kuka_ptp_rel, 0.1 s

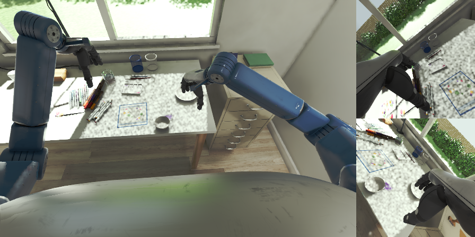R joints 45 41 -52 121 41 -80 36, 666 -113 161, 1 -1 -100, 90 43 0, 113, tips 21 0 177, 30 134 178, 6 133 178, -18 134 173, -40 136 151. L joints 37 32 -11 111 32 -102 20, 758 346 270, 0 0 -100, -100 0 0, 136, tips 21 15 175, 30 -148 177, 6 -149 178, -18 -150 173, -40 -147 146. Torso joints 373. Camera 131 -5 726, 59 -4 -81, -7 -100 0

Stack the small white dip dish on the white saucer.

R: PTP_REL {A1 0.23, A2 -1.80, A3 -1.22, A4 -0.01, A5 -0.43, A6 -0.06, A7 -0.98}
R: GRIP(112.3)
